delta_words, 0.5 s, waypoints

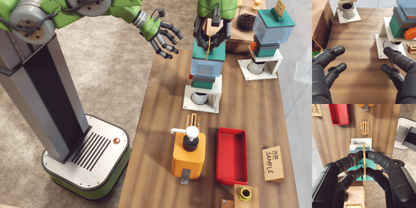R 144 472 579, 0 100 2, -99 0 16, 0, tips 19 -5 146, 18 8 147, -18 8 146, -18 -6 146. L 68 677 804, 78 59 -19, -22 -2 -97, 70, tips 18 43 146, 18 -43 146, -18 -43 147, -18 43 146. Base. Camera 817, 0 79 61, 100 0 0

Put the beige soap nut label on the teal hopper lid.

R right 20 up 3 away 71 tipnear 1t500514493i500478489m500482491r500518490 L right 0 open 1t500500500r500500500 B500500500
